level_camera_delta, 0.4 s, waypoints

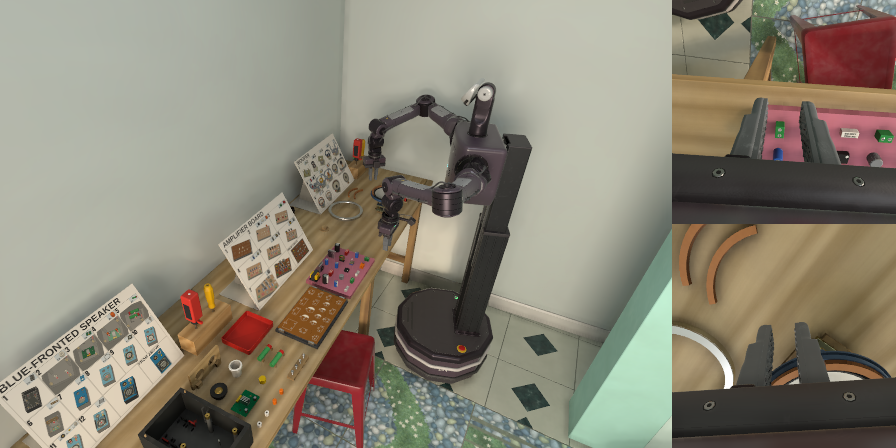R 226 1041 1965, 1 100 0, 97 -1 26, 18. L 239 1034 1359, 0 100 0, -46 0 -89, 26. Base. Camera 1964, 2 57 82, 100 -3 0

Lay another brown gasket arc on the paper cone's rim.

R433523526500558501500 L500500500 B500500500
